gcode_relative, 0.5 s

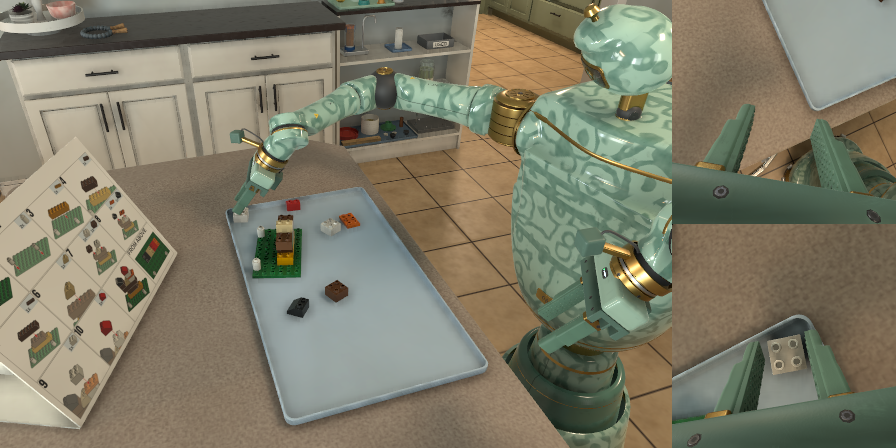R 612 -503 48, 51 -26 -82, -44 -90 1, 37. L 427 195 187, 40 -41 -82, -71 -71 0, 50. Base. Camera 923 513 707, -40 -72 -57, -88 48 0

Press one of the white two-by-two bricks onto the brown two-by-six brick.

T1 G91 G1 X-0.4 Y-0.6 Z-18.6
